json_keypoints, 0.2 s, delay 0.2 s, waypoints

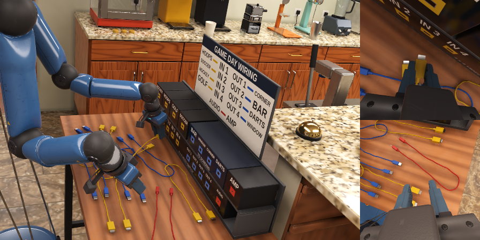R 376 -437 987, 55 28 -79, 46 -89 0, 34. L 617 22 877, 36 16 -92, 41 -91 1, 20. Base. Camera 76 -1300 1662, 38 81 -44, 92 -36 14
{"right": {"points": [310.2, -470.6, 1081.4, 363.9, -413.2, 986.8, 388.5, -461.2, 987.0]}, "left": {"points": [573.6, 2.7, 987.8, 625.1, 3.6, 877.6, 608.6, 39.8, 877.3]}, "base": [0.0, 0.0, 0.000]}

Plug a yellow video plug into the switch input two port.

{"right": {"points": [310.7, -469.2, 1081.7, 364.5, -412.6, 986.6, 388.5, -460.9, 986.8]}, "left": {"points": [581.7, 76.7, 986.8, 633.4, 72.8, 878.0, 630.8, 93.1, 878.0]}, "base": [-0.2, 0.0, 0.000]}
